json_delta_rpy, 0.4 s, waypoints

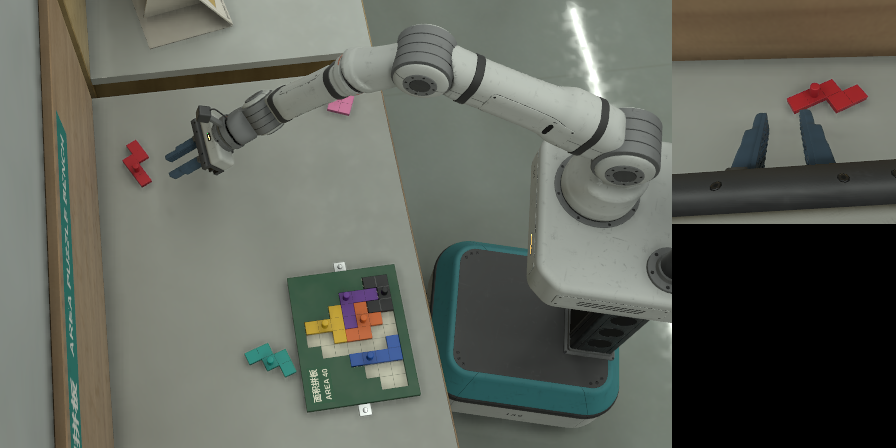R 877 32 70, 76 33 -56, 39 -92 -1, 28. Base. Camera 540 852 1676, 0 -42 -91, -99 -13 6

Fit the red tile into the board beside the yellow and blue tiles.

{"arm": {"position": {"x": 45.3, "y": -17.1, "z": -18.7}, "rotation": {"roll": -0.4, "pitch": -0.6, "yaw": -7.5}}, "base": {"forward": 0.1, "left": 0.0, "turn_left": 0.0}}
